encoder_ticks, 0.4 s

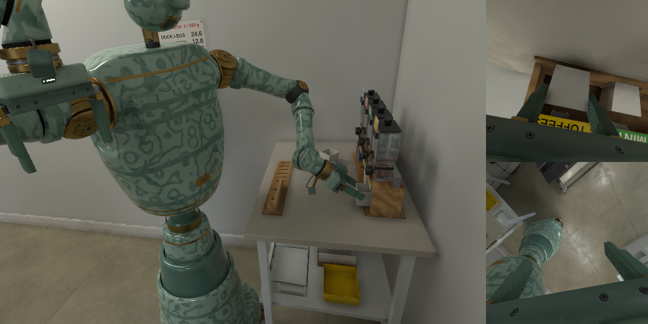R joints -39 99 88 132 -120 157 172, 250 -341 455, 0 0 -100, 0 -100 0, 110. L joints 58 55 -101 103 15 -81 -41, 505 356 57, 77 33 -55, -40 92 -1, 57. Torso joints 387. Base. Camera 730 -490 610, -58 68 -45, 79 61 -10
1608,3170,3049,3552,678,3836,4002,110,2704,2669,904,3218,2218,1123,1585,57,387,0,0,2048

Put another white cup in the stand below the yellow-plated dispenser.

1608,3170,3049,3552,678,3836,4002,110,2717,2664,903,3192,2214,1158,1565,52,387,0,0,2048
